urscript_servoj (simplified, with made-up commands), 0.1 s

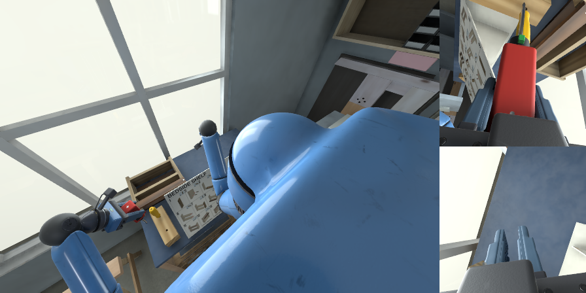R joints 35 15 119 -11 -100 45, 469 -539 1170, 34 -47 -82, -94 -16 -30, 17. L joints -18 17 111 38 -110 124, 476 -51 1157, 0 -61 -79, 100 -4 4, 46. Torso joints 835. Base. Head -55 47. Camera 76 -65 1761, 39 -56 -73, -82 -57 0
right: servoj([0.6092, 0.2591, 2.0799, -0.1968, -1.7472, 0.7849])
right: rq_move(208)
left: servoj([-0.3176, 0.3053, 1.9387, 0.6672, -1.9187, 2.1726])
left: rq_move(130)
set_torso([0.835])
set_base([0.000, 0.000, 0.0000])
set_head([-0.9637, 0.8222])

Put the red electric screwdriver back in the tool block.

right: servoj([0.6089, 0.2581, 2.0807, -0.1972, -1.7466, 0.7851])
left: servoj([-0.3544, 0.2108, 2.0246, 0.6810, -1.9290, 2.1804])
left: rq_move(156)
set_base([0.000, 0.000, 0.0003])
set_head([-0.9620, 0.8221])
